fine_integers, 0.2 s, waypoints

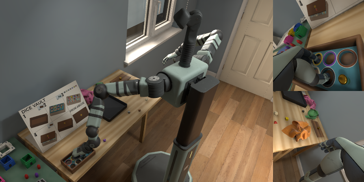R 438 -406 213, 0 2 -100, 73 68 2, 81, tips 13 -10 103, 18 89 104, 3 90 105, -11 90 102. L 243 613 18, 6 -4 -100, -60 -80 0, 19, tips 13 -17 104, 13 -62 105, 5 -36 62, -8 -34 55. Base. Camera -529 970 1194, 55 -57 -62, -67 -73 8
43827,-40649,21279,-12499,-28778,-315,8060,1253,-1035,10329,1774,8899,10427,331,8962,10528,-1054,8990,10218,24336,61322,1829,29600,-9897,1023,1912,1273,-1727,10425,1307,-6178,10483,528,-3621,6216,-831,-3359,5545,0,0,0

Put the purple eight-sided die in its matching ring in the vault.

43846,-40686,21253,-12496,-28772,-330,8060,1251,-1032,10330,1776,8897,10428,329,8961,10529,-1056,8988,10219,24336,61322,4829,29599,-9897,1025,1888,1266,-1756,10421,1306,-6229,10483,529,-3624,6174,-832,-3387,5494,-6,-16,-1
